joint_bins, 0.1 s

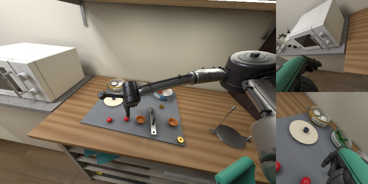R joints 114 45 -113 122 56 -80 103, 489 -135 79, 0 0 -100, 94 -34 0, 34, tips 15 13 124, 15 81 125, 7 44 74, -10 40 66, -22 39 59. L joints 100 84 -53 124 84 -97 46, 418 331 313, 0 0 -100, -98 -17 0, 96, tips 15 12 123, 21 -106 124, 4 -106 125, -13 -107 122, -28 -104 102. Torso joints 225. Base. Camera 149 -33 461, 74 -32 -59, -36 -93 5

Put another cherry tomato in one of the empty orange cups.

125 127 127 128 124 128 131 91 128 128 128 128 128 128 128 128 128 128 128 128 128 128 128 128 128 128 128 128 128 128 255 128 128 128 128 128 128 128 128 128 128 128 128 128 128 128 128 128 128 128
